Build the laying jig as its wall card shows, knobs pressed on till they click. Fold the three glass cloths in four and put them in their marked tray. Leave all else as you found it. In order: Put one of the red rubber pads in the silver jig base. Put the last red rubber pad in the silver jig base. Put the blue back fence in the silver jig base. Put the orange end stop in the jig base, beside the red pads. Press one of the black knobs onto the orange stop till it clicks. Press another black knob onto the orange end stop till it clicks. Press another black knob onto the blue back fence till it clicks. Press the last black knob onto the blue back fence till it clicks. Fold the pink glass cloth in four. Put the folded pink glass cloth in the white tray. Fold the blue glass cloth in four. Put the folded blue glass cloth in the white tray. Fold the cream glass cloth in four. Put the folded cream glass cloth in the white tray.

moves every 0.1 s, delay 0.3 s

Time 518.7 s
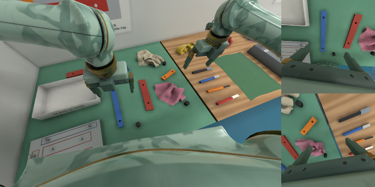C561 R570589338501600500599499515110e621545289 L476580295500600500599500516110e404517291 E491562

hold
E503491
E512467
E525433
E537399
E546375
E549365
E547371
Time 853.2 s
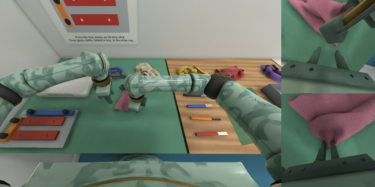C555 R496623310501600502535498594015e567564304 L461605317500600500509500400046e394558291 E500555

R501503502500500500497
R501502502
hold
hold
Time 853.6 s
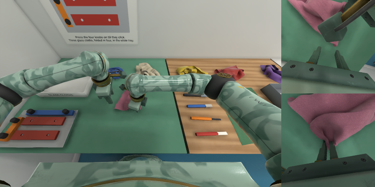C555 R496623311501600502534498594010e568564304 L461605318500600501509501400046e394558292 E500555

R501503500500500500497
hold
hold
hold
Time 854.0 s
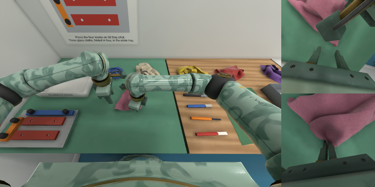C555 R496622311500600502534498594006e568564304 L461605317500600500509500400046e394558292 E500555

hold
R502502499499500500507 L501503500500501500500
R502500499499499500500 L502508500501502500500
R502498499498498500500 L503514500502504500500
R503496499498497500500 L504517500502505500500
R503496499499496500500 L505519500502505500500
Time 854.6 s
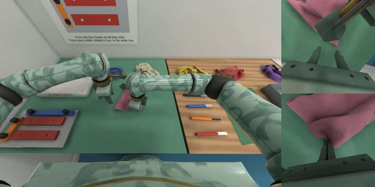C555 R497622311500600502534498594002e568564304 L461606317500600500508500400046e394558291 E500555

R503497499500495500500 L505519500502504500500
R503497500500494500500 L503519500
R503498500500494500500 L502519500
R502498500500496500500 L502516499
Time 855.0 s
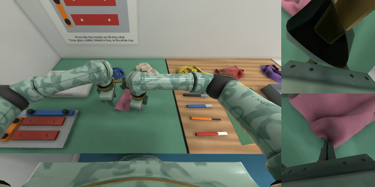C555 R498621311500600500529500596002e569564304 L463614318500600503501503400046e395563290 E500555

R501499500500497500500 L502511499
R501499500 L501505499
hold
L500500500
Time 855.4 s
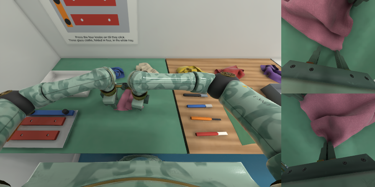C555 R499621311500600500523500597002e570563304 L464621318500600504500504400046e396568289 E500555

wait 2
L500500499
hold
L500501499
hold
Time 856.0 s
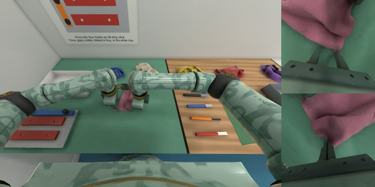C555 R499621311500600499522500598002e570563304 L464622318500600504500504400046e397569288 E500555

L500501500
L500501500
hold
hold
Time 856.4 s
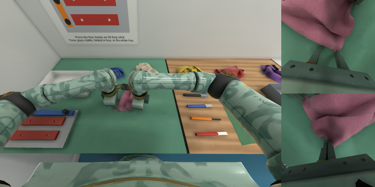C555 R499621311500600499522500598002e570563304 L464623318500600504500504400046e397570288 E500555

hold
L497500500
L492500499
L488501499
L486500499
L486500499
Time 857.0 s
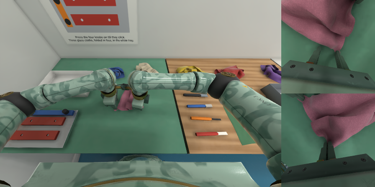C555 R499621311500600499522500598002e570563304 L463623318500600504500504400046e396570288 E500555

L487501499
L487500499
L487500499
L487500498
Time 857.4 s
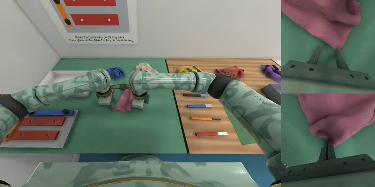C555 R499621311500600499522500598002e570563304 L458623317500600504500504400046e392569285 E500555

L487501498
L490500499
L494500500
hold
